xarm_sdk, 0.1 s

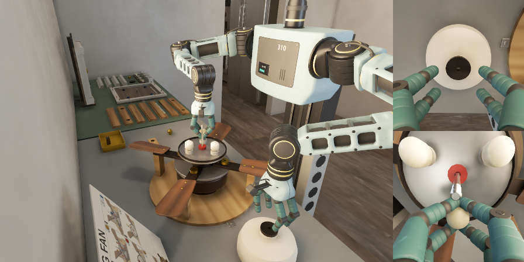R 361 -64 192, 0 0 -100, 86 -51 0, 0, tips 20 -4 129, 19 6 130, -19 5 129, -19 -6 130. L 352 322 126, 0 0 -100, -1 -100 0, 54, tips 19 35 131, 19 -35 131, -19 -35 131, -19 35 131. Base. Camera 744 684 631, -38 -80 -46, -90 43 -1
right.set_servo_cartesian([361.3, -64.0, 191.9, -180.0, -0.2, 59.1])
right.set_gripper_position(0)
right.move_thumb(20.0, -4.0, 128.8)
right.move_index(18.6, 6.1, 129.6)
right.move_middle(-18.6, 4.6, 128.5)
right.move_ring(-18.6, -6.2, 129.6)
left.set_servo_cartesian([352.2, 322.5, 125.7, -180.0, -0.1, -0.8])
left.set_gripper_position(410)
left.move_thumb(18.5, 35.1, 131.4)
left.move_index(18.6, -34.9, 131.2)
left.move_middle(-18.6, -34.5, 131.1)
left.move_ring(-18.6, 35.1, 130.7)
base.move(0.0, 0.0, 0.0)

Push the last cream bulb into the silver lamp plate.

right.set_servo_cartesian([361.7, -64.2, 191.6, -180.0, -0.2, 59.1])
right.move_thumb(18.8, 15.3, 117.4)
right.move_index(18.6, -25.9, 106.6)
right.move_middle(-18.6, -24.8, 107.4)
right.move_ring(-18.6, 25.4, 106.5)
left.set_servo_cartesian([352.5, 322.1, 125.7, -180.0, 0.0, -0.8])
left.set_gripper_position(408)
left.move_index(18.6, -35.1, 131.2)
left.move_middle(-18.6, -34.8, 131.2)
left.move_ring(-18.6, 35.2, 130.3)
base.move(0.1, -0.2, 0.0)
